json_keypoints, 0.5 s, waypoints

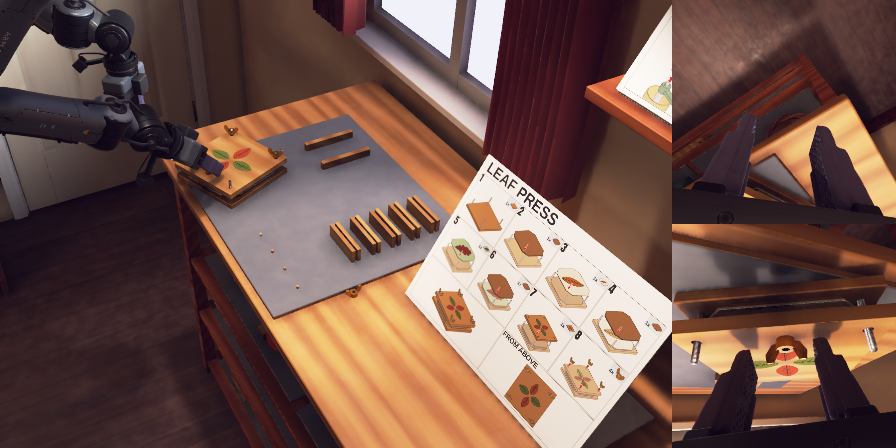R 226 -22 74, 59 28 -76, -49 87 -7, 48. L 117 151 108, 0 0 -100, 65 76 0, 46. Base. Camera -77 -1310 1024, 32 69 -65, 91 -42 1
{"right": {"points": [155.1, -55.0, 165.2, 242.6, -51.2, 76.4, 209.2, 7.4, 71.8]}, "left": {"points": [117.0, 151.5, 228.4, 138.2, 176.3, 108.4, 95.4, 126.6, 108.5]}, "base": [0.0, 0.0, 0.000]}

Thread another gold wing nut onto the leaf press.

{"right": {"points": [222.4, -23.4, 186.8, 249.0, -47.0, 67.3, 209.8, 8.2, 66.9]}, "left": {"points": [117.4, 151.5, 228.5, 138.8, 176.4, 108.5, 95.9, 126.7, 108.5]}, "base": [-0.1, 0.0, 0.000]}
